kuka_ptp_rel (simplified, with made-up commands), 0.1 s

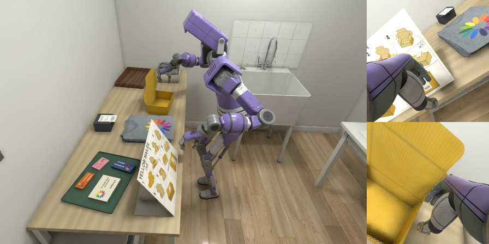R joints 13 59 5 134 38 -82 44, 401 -319 971, 1 0 -100, 99 -17 1, 50, tips 15 15 124, 21 79 125, 4 79 125, -12 80 122. L joints -37 32 50 135 65 -55 -12, 251 401 923, 9 0 -100, -99 9 -9, 41, tips 15 -19 124, 21 -75 125, 4 -75 125, -12 -75 122. Torso joints 478. Base. Camera 349 1333 1796, -5 -80 -60, -100 5 3

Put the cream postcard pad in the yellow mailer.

R: PTP_REL {A1 0.13, A2 -0.01, A3 -0.14, A4 0.07, A5 -0.06, A6 -0.11, A7 0.08}
R: GRIP(49.7)
L: PTP_REL {A1 -0.01, A2 0.02, A3 0.02, A4 -0.12, A5 0.12, A6 0.04, A7 -0.11}
SET_base({forward 1.0, left 17.7, turn_left 0.48})
